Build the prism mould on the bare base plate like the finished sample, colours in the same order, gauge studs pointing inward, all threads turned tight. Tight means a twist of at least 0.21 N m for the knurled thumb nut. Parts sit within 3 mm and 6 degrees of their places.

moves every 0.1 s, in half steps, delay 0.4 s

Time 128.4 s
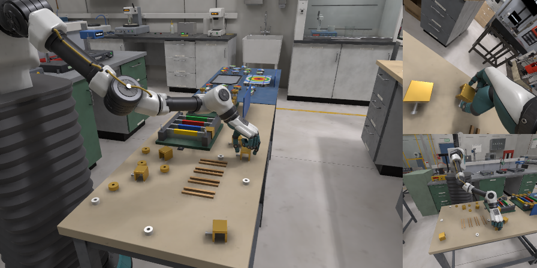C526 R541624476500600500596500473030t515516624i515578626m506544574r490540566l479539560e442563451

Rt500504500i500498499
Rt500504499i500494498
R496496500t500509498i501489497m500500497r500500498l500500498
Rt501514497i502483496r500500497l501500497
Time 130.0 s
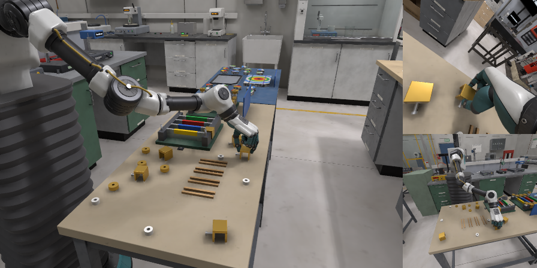C526 R541623476500600500596500473018t515523624i515567625m507544565r491541558l479541553e442563451

R436450592r500502499
R432460602
R431472603
R432482602
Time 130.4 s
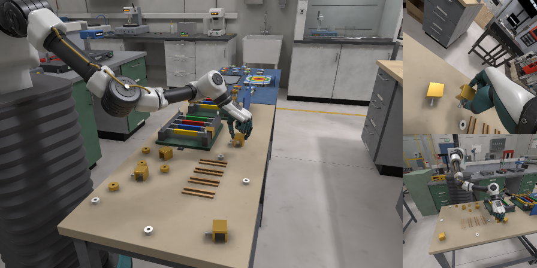C526 R534612485501600500596499473018t515523624i515567625m507545563r490542557l478541551e442562447

R438494593
R447504578
R461512556502500501500
R474514534
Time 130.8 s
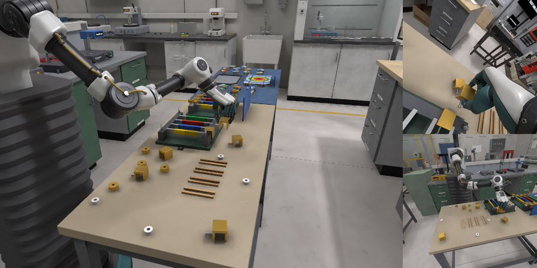C526 R521605506500600500596499473018t515523624i515567625m507545563r490543556l478541551e437569457

R487514513
R493506503
hold
R497496501
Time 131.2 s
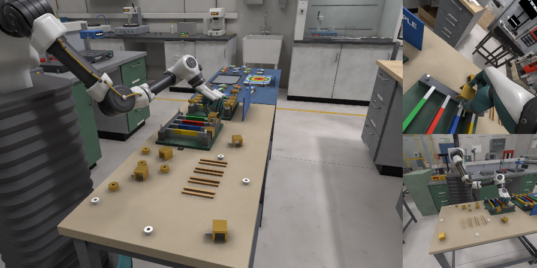C526 R512607520500600500596500473018t515523624i515567625m507545563r490543556l478541551e430574472

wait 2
R498498499
R501502498500498500500
R501506498503498499500
R499508497
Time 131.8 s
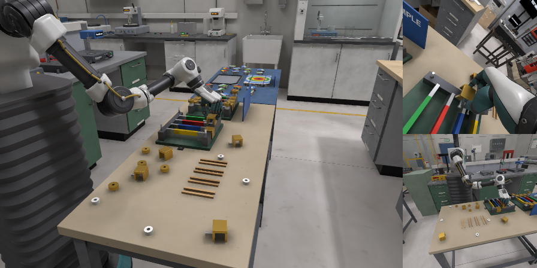C526 R511609522500600500596500473018t515523624i515567625m507545563r490543556l478541551e428575474

R497506498
R497504498
hold
hold
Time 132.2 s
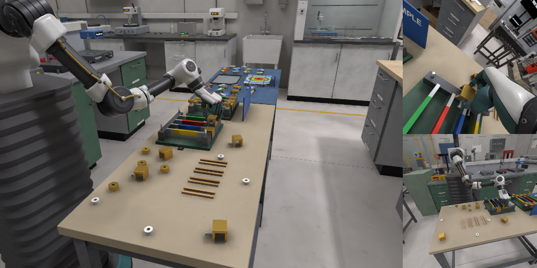C526 R511611522500600501597501474018t515523624i515567625m507545563r490543556l478541551e428575473

R497494501
hold
hold
R498502499
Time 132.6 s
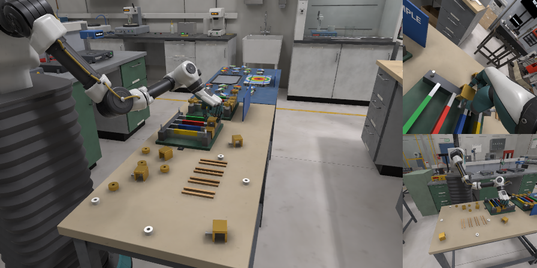C526 R511612521500600502597500474018t515523624i515567625m507545563r490543556l478541551e428576473

R497512501
R496522500
R497524498
R498518499
R498508499
R497500501
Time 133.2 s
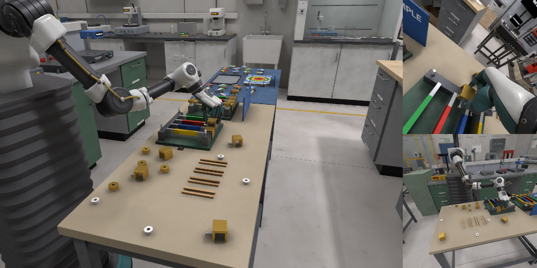C526 R511614522500600502597501474018t515523624i515567625m507545563r490543556l478541551e427576473

hold
hold
Rt500508498i501492498
Rt501500500i500499500
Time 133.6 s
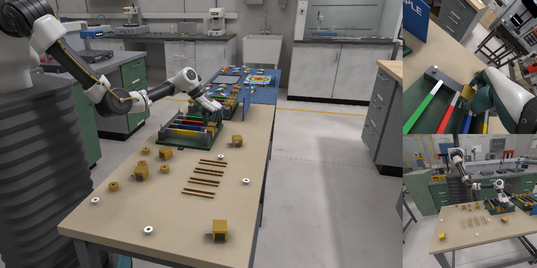C526 R511618521500600502597500474018t515523624i515567625m507545563r490543556l478541551e426576473

Rt500498500i500502500
Rt500496500i500504500
R498492499t500494500i500509500m500499503r500499502l500499501
R498482499i500507500m500499507r500500504l501497503
R497464501t500499500m500498507r500499504l500498505
R497448501i501500500m500500506r500497504
R498438499m500500504r500497504l500500502
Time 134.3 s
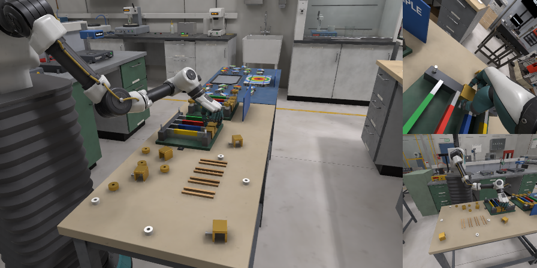C526 R511618521500600502597500474022t515520624i515570626m507545563r490543556l478541551e426576473

R497438498m499500503r500499505l501500502
R496450500
R497464501m500500501r500500502l501500502
R497478501r500500501l500500502
